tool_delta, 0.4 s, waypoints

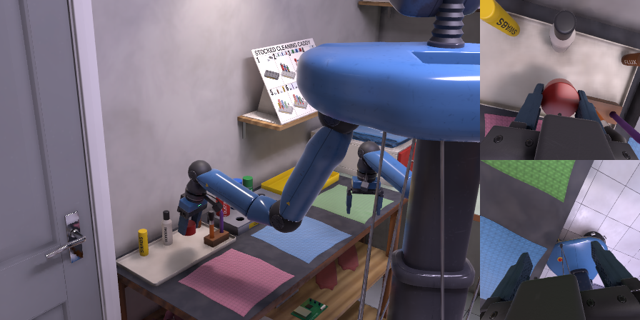R 447 846 1693, 0 100 0, 99 0 -11, 94. L -171 845 1561, -21 96 16, 60 0 80, 50. Base. Camera 938, 0 36 93, 100 0 0

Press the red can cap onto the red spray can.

R500500500 L535512433500500500490 B500500500
